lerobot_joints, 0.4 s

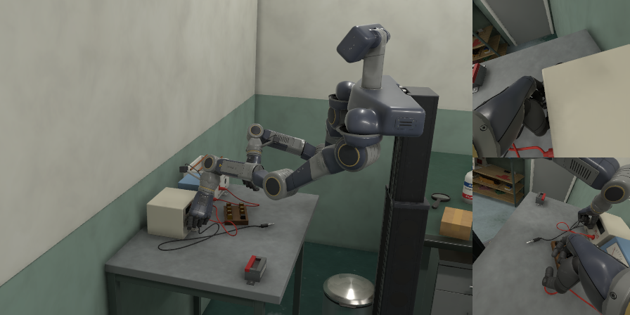R joints 70 42 -65 87 81 -104 -53, 379 -258 96, -32 12 -94, 36 93 0, 13, tips 17 27 106, 17 66 107, 6 43 74, -10 40 66, -21 39 59. L joints -33 60 -7 24 -24 -88 136, 613 -29 34, 31 -19 -93, 1 -98 21, 0, tips 14 -35 106, 19 -57 107, 7 -45 63, -10 -43 56, -22 -42 51. Torso joints 627. Base. Camera 268 1621 874, 10 -94 -32, -99 -12 2
{"right_j1.pos": 70.4, "right_j2.pos": 41.8, "right_j3.pos": -64.9, "right_j4.pos": 87.3, "right_j5.pos": 81.2, "right_j6.pos": -103.6, "right_j7.pos": -52.8, "right_grip.pos": 13, "right_thumb_x.pos": 17.1, "right_thumb_y.pos": 27.3, "right_thumb_z.pos": 105.9, "right_index_x.pos": 17.4, "right_index_y.pos": 66.3, "right_index_z.pos": 107.4, "right_middle_x.pos": 6.0, "right_middle_y.pos": 43.4, "right_middle_z.pos": 74.0, "right_ring_x.pos": -9.6, "right_ring_y.pos": 39.8, "right_ring_z.pos": 65.9, "right_little_x.pos": -21.4, "right_little_y.pos": 38.8, "right_little_z.pos": 59.4, "left_j1.pos": -32.9, "left_j2.pos": 60.0, "left_j3.pos": -6.6, "left_j4.pos": 23.9, "left_j5.pos": -23.9, "left_j6.pos": -87.8, "left_j7.pos": 136.3, "left_grip.pos": 0, "left_thumb_x.pos": 14.4, "left_thumb_y.pos": -35.2, "left_thumb_z.pos": 105.6, "left_index_x.pos": 18.5, "left_index_y.pos": -56.8, "left_index_z.pos": 107.4, "left_middle_x.pos": 6.5, "left_middle_y.pos": -44.5, "left_middle_z.pos": 63.2, "left_ring_x.pos": -9.8, "left_ring_y.pos": -42.6, "left_ring_z.pos": 56.0, "left_little_x.pos": -22.3, "left_little_y.pos": -41.8, "left_little_z.pos": 50.7, "t1.pos": 626.8, "forward.pos": 0.0, "left.pos": 0.0, "turn_left.pos": 0.0}

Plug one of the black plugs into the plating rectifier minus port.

{"right_j1.pos": 65.4, "right_j2.pos": 41.7, "right_j3.pos": -66.6, "right_j4.pos": 85.6, "right_j5.pos": 81.2, "right_j6.pos": -103.6, "right_j7.pos": -56.3, "right_grip.pos": 13, "right_thumb_x.pos": 16.4, "right_thumb_y.pos": 27.6, "right_thumb_z.pos": 105.9, "right_index_x.pos": 17.4, "right_index_y.pos": 66.9, "right_index_z.pos": 107.5, "right_middle_x.pos": 6.0, "right_middle_y.pos": 43.5, "right_middle_z.pos": 74.3, "right_ring_x.pos": -9.7, "right_ring_y.pos": 40.7, "right_ring_z.pos": 65.2, "right_little_x.pos": -21.3, "right_little_y.pos": 38.7, "right_little_z.pos": 59.5, "left_j1.pos": -32.9, "left_j2.pos": 59.9, "left_j3.pos": -6.6, "left_j4.pos": 24.2, "left_j5.pos": -23.9, "left_j6.pos": -88.0, "left_j7.pos": 136.1, "left_grip.pos": 0, "left_thumb_x.pos": 18.0, "left_thumb_y.pos": -33.6, "left_thumb_z.pos": 105.2, "left_index_x.pos": 18.5, "left_index_y.pos": -60.3, "left_index_z.pos": 105.9, "left_middle_x.pos": 6.5, "left_middle_y.pos": -45.0, "left_middle_z.pos": 70.4, "left_ring_x.pos": -9.7, "left_ring_y.pos": -40.9, "left_ring_z.pos": 61.7, "left_little_x.pos": -21.2, "left_little_y.pos": -38.8, "left_little_z.pos": 56.3, "t1.pos": 626.8, "forward.pos": 0.0, "left.pos": 0.0, "turn_left.pos": 0.0}
